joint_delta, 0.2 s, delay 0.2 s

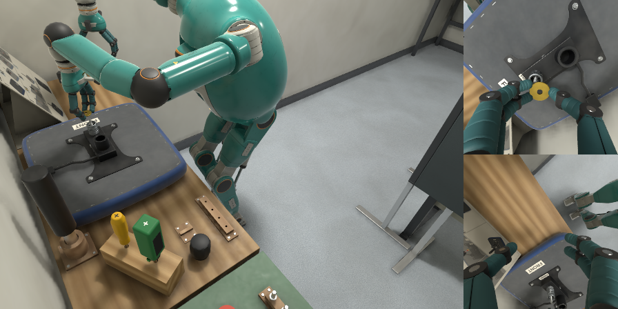R joints 105 73 -64 120 104 -95 -81, 418 -188 990, 0 0 -100, -89 46 0, 75, tips 0 -47 145, 12 46 147, -12 46 146. L joints 101 45 -61 89 -92 100 123, 530 83 941, 0 0 -100, 53 85 0, 23, tips 0 20 145, 12 -21 146, -12 -19 146. Torso joints 425. Base. Camera 535 989 1523, -37 -63 -68, -88 48 4

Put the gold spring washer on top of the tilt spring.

R500500500500500500500501t500499500i500500500m500501500 L504473492475488490500485t500492498i500505499m500506498
